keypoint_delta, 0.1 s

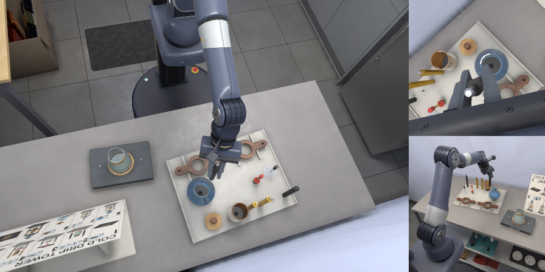R 108 850 223, -6 88 -47, -99 0 14, 17. Base. Camera 1103, 8 92 37, 100 -9 0

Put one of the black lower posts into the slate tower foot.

R454499508472501502505501501 B500500500
